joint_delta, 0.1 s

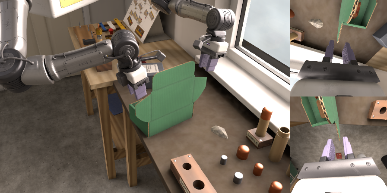R joints 49 45 -49 101 68 -91 -21, 537 -253 227, 10 19 -98, 90 -43 1, 26. L joints 68 0 -52 41 59 -94 -83, 668 22 226, -9 -19 -98, -90 43 0, 26. Torso joints 410. Base. Camera 952 -883 738, -43 70 -58, 86 52 -1

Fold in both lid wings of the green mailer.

R487493493486489516493500 L489493497487493518495500 B500500500
